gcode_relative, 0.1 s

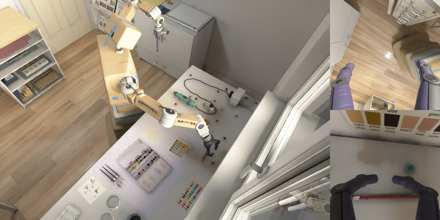R 506 -683 35, 37 -44 -82, -76 -65 0, 26, tips 0 -21 130, 0 21 131. L 371 291 192, 0 0 -100, -34 -94 0, 126, tips 0 75 146, 0 -74 147. Base. Camera -6 -1120 1406, 17 52 -84, 96 -27 2

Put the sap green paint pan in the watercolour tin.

T1 G91 G1 X-0.7 Y-0.1 Z0.4 A0.0 B0.0 C0.0 S25.9
T2 G91 G1 X-0.9 Y-0.1 Z0.4
M100 (base) 13.4 4.9 1.8
